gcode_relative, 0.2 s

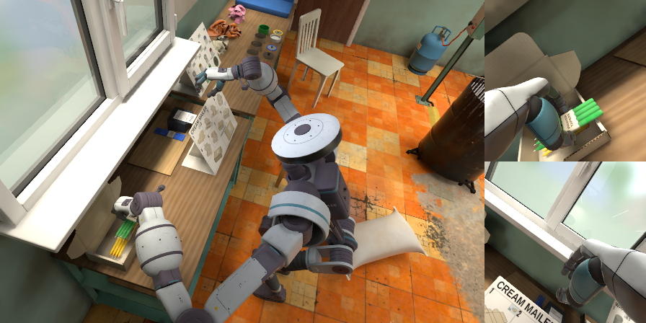R 641 -298 395, 42 7 -91, 89 16 42, 31, tips 22 32 153, 30 84 155, 6 84 155. L 743 279 121, 0 -1 -100, -100 6 0, 43, tips 21 -23 153, 30 -86 154, 6 -87 154. Base. Camera 270 814 1328, 7 -64 -77, -95 -27 13

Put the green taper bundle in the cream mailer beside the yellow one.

T1 G91 G1 X0.0 Y0.0 Z0.0 A0.0 B0.0 C0.0 S30.9
T2 G91 G1 X10.5 Y31.9 Z-11.2 A0.2 B0.2 C2.7 S28.1
